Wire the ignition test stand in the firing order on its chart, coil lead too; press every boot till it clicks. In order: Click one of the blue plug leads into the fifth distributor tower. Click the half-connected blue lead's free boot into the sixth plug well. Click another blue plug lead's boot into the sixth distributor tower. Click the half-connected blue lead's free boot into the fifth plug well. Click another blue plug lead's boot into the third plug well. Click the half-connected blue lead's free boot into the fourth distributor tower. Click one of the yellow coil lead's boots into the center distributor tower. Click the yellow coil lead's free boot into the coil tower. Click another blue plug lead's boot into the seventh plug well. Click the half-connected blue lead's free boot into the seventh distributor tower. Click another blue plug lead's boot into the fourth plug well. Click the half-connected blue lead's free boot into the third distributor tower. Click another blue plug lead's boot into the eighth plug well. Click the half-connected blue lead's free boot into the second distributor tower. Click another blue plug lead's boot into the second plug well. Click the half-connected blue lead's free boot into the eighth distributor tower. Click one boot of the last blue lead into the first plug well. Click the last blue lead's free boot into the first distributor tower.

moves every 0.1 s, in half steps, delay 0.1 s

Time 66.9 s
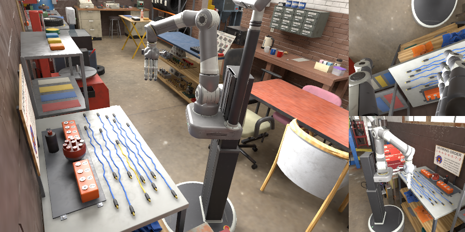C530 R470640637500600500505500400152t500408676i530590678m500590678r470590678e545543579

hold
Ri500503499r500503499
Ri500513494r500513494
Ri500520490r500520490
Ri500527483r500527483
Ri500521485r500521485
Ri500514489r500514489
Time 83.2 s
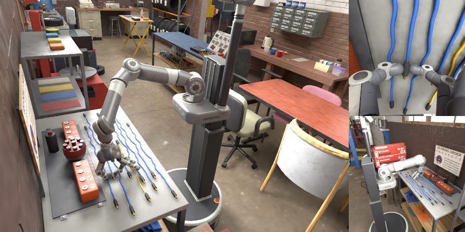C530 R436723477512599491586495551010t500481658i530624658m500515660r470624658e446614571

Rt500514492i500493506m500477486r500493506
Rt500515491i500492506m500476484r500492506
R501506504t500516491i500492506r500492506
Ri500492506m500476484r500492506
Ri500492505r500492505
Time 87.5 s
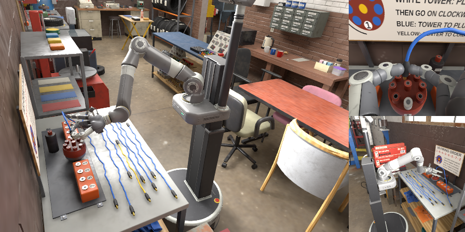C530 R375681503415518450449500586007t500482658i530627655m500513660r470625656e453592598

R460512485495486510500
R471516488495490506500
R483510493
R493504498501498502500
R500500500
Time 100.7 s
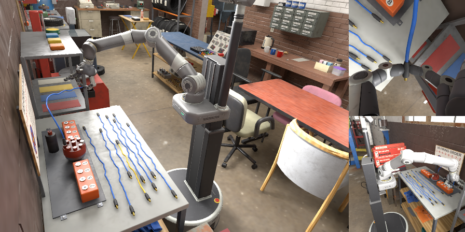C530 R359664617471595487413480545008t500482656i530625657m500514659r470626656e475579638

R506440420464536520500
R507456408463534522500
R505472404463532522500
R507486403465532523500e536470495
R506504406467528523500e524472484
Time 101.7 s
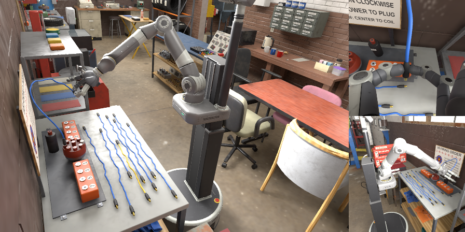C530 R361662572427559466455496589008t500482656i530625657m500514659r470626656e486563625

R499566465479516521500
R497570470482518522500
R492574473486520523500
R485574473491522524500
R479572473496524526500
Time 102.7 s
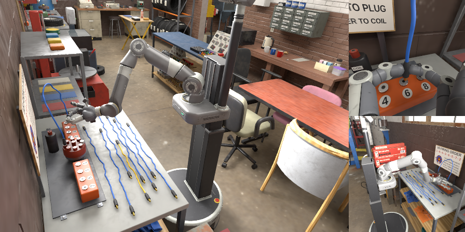C530 R350693558402517491491500600008t500482656i530625657m500514659r470626656e451598608

R487514492500508508500
hold
hold
hold
R500502500
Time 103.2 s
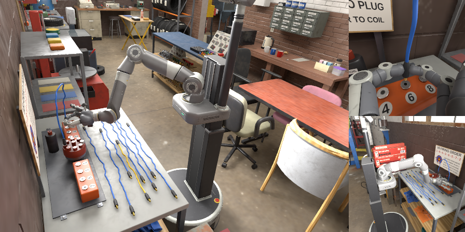C530 R349695557401514493493500600008t500482656i530625657m500514659r470626656e449603607

hold
R501500502
hold
hold
hold
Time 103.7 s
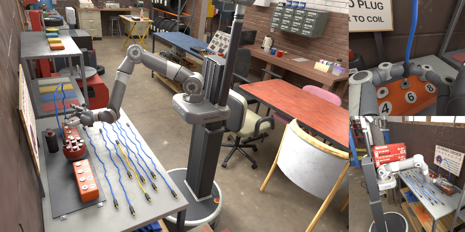C530 R349695557401514493493500600008t500482656i530625657m500514659r470626656e449603607

hold
hold
hold
hold
R502504499503500501500
R504510501
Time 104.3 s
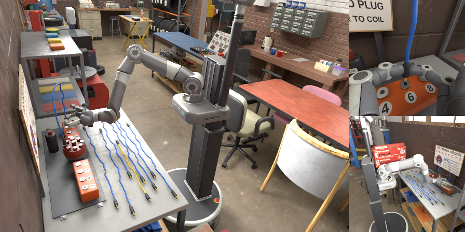C530 R349695557401514493493499600008t500482656i530625656m500514659r470626656e449603607

R503512501
R499512498
R499510498
R499510498
R497508499
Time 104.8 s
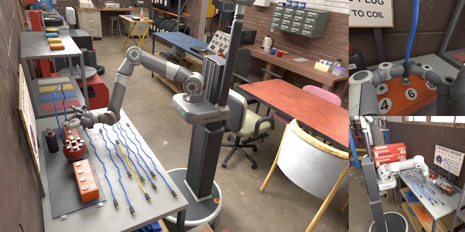C530 R349698557401514493493499600008t500482656i530625656m500514659r470626656e448606606

R496508499
R498506501
R502506499
R502506499
R502506499
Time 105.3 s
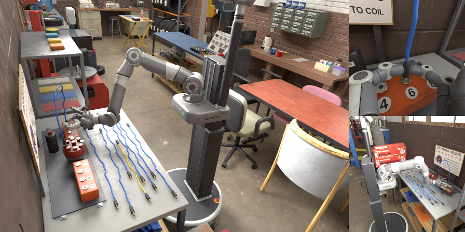C530 R349700557401514493493499600008t500482656i530625656m500514659r470626656e447607606

R502506499
hold
hold
hold
R500510500
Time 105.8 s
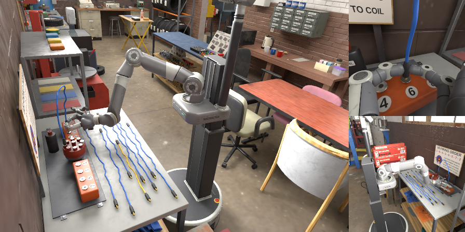C530 R349700557401514493493499600008t500482656i530625656m500514659r470626656e447608606

R500516500
R500522500
R500522500
R500526500
R500530500
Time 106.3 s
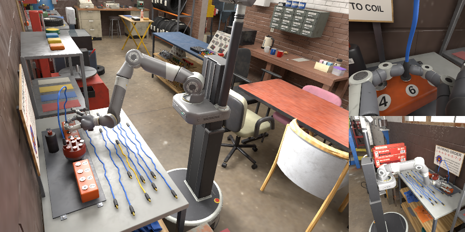C530 R349703557401513493493499600008t500482656i530625656m500514659r470626656e446610606

hold
R500520500501502497500
R500514500
R500506500
R500504500
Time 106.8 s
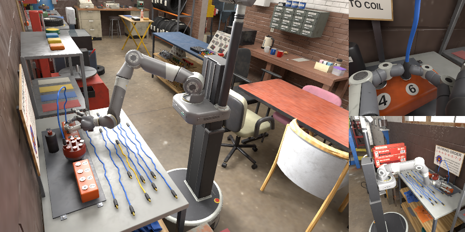C530 R349703557401514494494498600008t500482656i530625656m500514659r470626656e446610606

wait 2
R501504502t500507497i500501499m500488494
R503502501t500500499i500501500m500499500
R503502501t500499500m500501500
R505500503t500498499m500502499
R518498503501502497500t500497499m500503499
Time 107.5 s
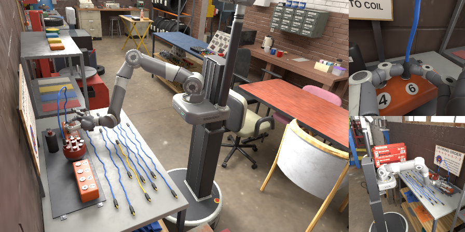C530 R350703557401514494494498600011t500481657i530625656m500515660r470626656e447610606

R532492502502504493500t500496500i500499501m500503500
R553486502502506485500t500497501i500500501m500504501
R569482506501510477500m500503501r500499501
R576478509500518466500t500499501m500503501
R579480513499526456500i500499501
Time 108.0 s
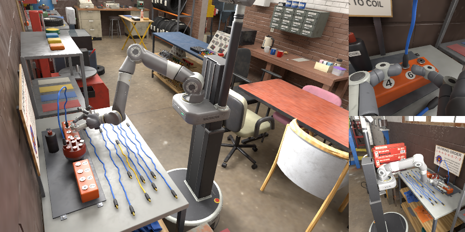C530 R363700559404528501500498600019t500477657i530625656m500520660r470626656e453594606

R571484513498530453500
R560490510494534456500
R549494510491538459500
R543496511490540461500
R540498513488540462500
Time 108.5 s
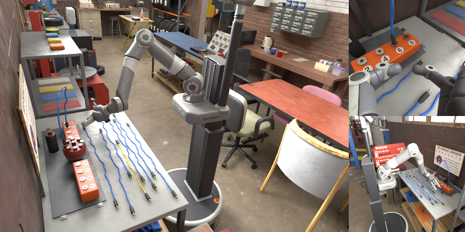C530 R381697563426563524530499596021t500476657i530625657m500521660r470625657e464576599

R537502511487542464500e510488493
R533508513485544465500e499502503
R529512512483544466500e491510511
R527516512482542468500e488518521
R526522515478540469500
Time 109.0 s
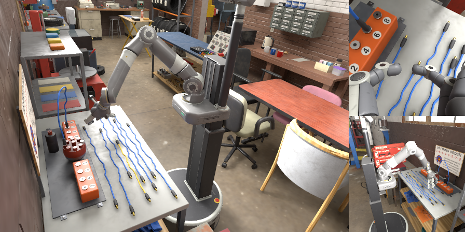C530 R391700567462586535564497577021t500476657i530625657m500521660r470625657e464575600

R520530517476540470500
R515536514472538471500
R510546512471534475500
R506546511475528481500
R502530506486516488500
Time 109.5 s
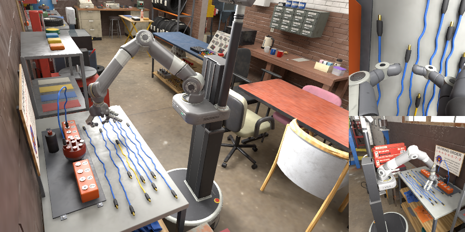C530 R397710570495598520586494551021t500476657i530625657m500521660r470625657e459585611

R500510500
hold
hold
R497518509500504500500
R495534516498508501500
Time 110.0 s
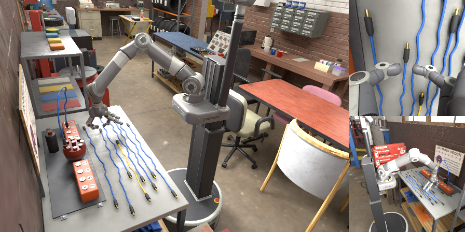C530 R397713570499599516588493548021t500476657i530625657m500521660r470625657e458588612

R496538514
R497532509500502500500e488524508
R501526502
R500522500
R500518500
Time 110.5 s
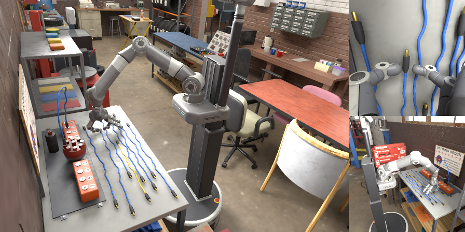C530 R396722573500599516589493545021t500476657i530625657m500521660r470625657e455593614

R500514500
hold
Rt500499501
hold
Rt500499502
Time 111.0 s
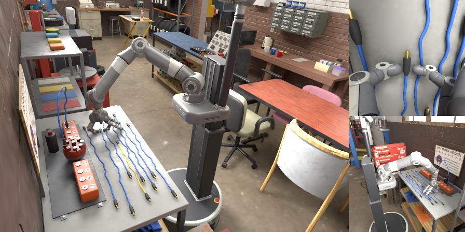C530 R396724573500599515589493544021t500477657i530625657m500521660r470625657e454594613

Rt500503501m500496500
Rt500504501m500495500
Rt500504501m500495500
Rt500503501m500495500
R500506500t500503501m500495500
R501506502t500500501m500495500
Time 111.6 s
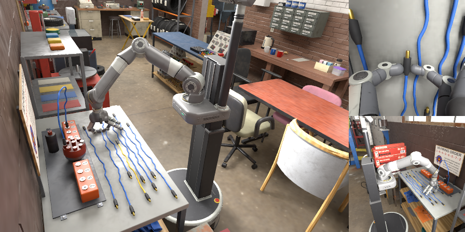C530 R396724573500599515589493544012t500481658i530625657m500517660r470625657e454594613

R501506502t500504498i500498501m500491496r500498502
Rt500510494i500495504m500482489r500494505
Rt500515491i500493506m500475484r500491508
Ri500492506r500492507
Ri500492506m500477486
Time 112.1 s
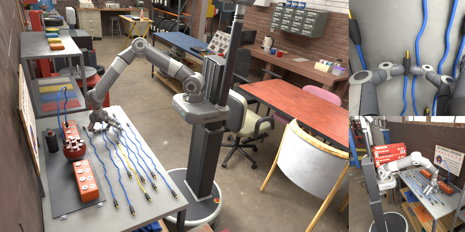C530 R397724573501599516589492544008t500483656i530618663m500514659r470621660e454594613

Ri500492506r500490507
Ri500492505r500489508
Ri500492505r500489509
Ri500492505
Ri500514490r500505495
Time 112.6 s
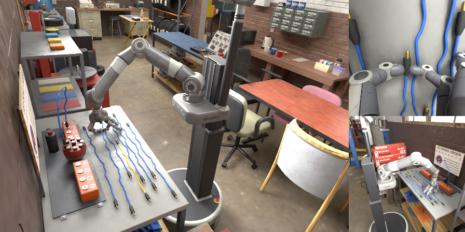C530 R397724573502599516589491544008t500483656i530609669m500514659r470618663e454595613

Ri500514490
Ri500512490r500507493
Ri500507493m500476486r500506495
Ri500505495r500503497
Rr500501499
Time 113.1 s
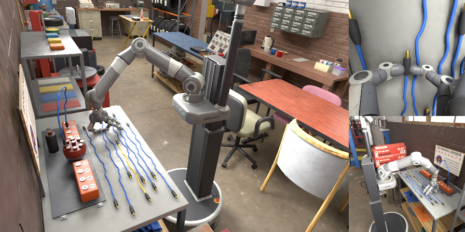C530 R396724573501599516589492545008t500483656i530624657m500514659r470626656e454594613

hold
hold
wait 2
R499478498496502501500
R498450494492506500500
R493424485484512501500
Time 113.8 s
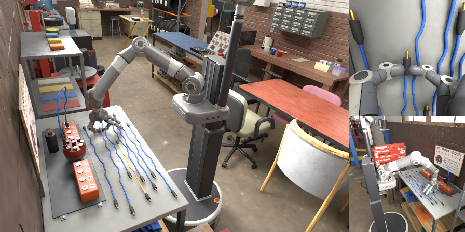C530 R396719572500599513590494543008t500483656i530626656m500514659r470626655e456591615

R490414474473516502500
R485416459464522505500
R479426448456526508500e530496568
R478438444454528508500e523524585
R478448444452528507500e517542587
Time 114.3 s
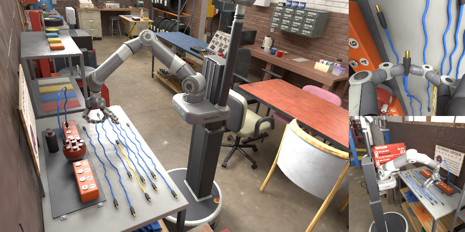C530 R391698560493598480597511521007t500483656i530626656m500514659r470626655e465587630

R476456443449526505500e513552582
R475460441449526505500e509564575
R474464437449526504500e505568563
R475466434448524502500e501566550
R474470431448522502500e496570539
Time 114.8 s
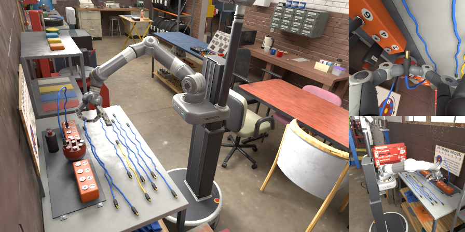C530 R384686542480579442598518490007t500483656i530626656m500514659r470626655e467601646

R470472426448522502500e488580529
R468476418448522500500
R467480414449520497500
R467488416455516497500e470608491
R470494424463512497500e471604482
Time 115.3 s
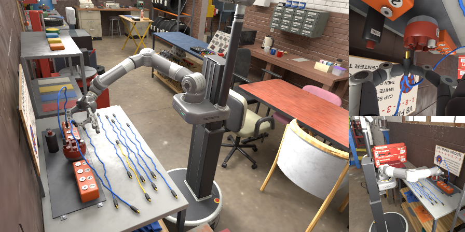C530 R375679520467548418594506466007t500483656i530626656m500514659r470626655e461624648

R475502434472510498500
R481508445482508502500
R485514459488506502500
R490514469
R495510485496502501500
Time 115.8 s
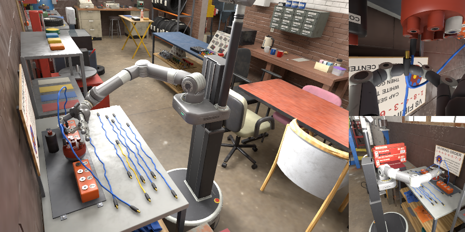C530 R369681506463535414592500460007t500483656i530626656m500514659r470626655e455637641

hold
hold
R500500500
hold
hold
hold
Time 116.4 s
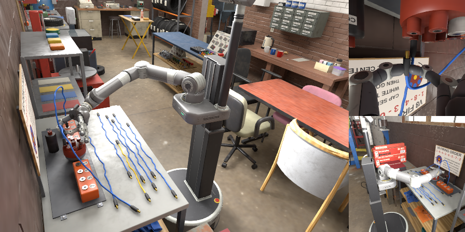C530 R369681505462534414591500460007t500483656i530626656m500514659r470626655e455638641

hold
hold
hold
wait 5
R500502500
R499510503492500502500
